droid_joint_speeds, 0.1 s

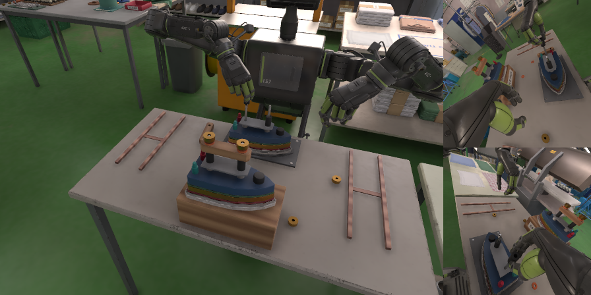R joints 129 51 -99 122 113 -56 38, 359 -62 201, -17 21 -96, 76 65 1, 12, tips 15 30 124, 24 57 125, 6 57 125, -10 43 56, -22 42 51. L joints 105 57 -71 93 118 -86 -20, 446 217 222, -4 -2 -100, -40 92 0, 29, tips 15 -25 124, 23 -68 125, 6 -69 126, -10 -40 66, -21 -39 59. Torso joints 235. Base. Camera 1165 142 667, -72 -26 -64, -34 94 0

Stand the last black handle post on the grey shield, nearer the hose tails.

[-0.08, 0.01, -0.06, 0.10, -0.15, 0.11, 0.07, 1.00, 0.000, 0.000, 0.000, 0.000, 0.000, 0.000, 0.000, 0.000, 0.000, 0.000, 0.000, 0.000, 0.000, 0.000, 0.000, 0.00, 0.00, 0.00, 0.00, 0.00, 0.00, 0.00, 0.70, 0.000, 0.000, 0.000, 0.000, 0.000, 0.000, 0.000, 0.000, 0.000, 0.000, 0.000, 0.000, 0.000, 0.000, 0.000, 0.000, 0.000, 0.000, 0.00]
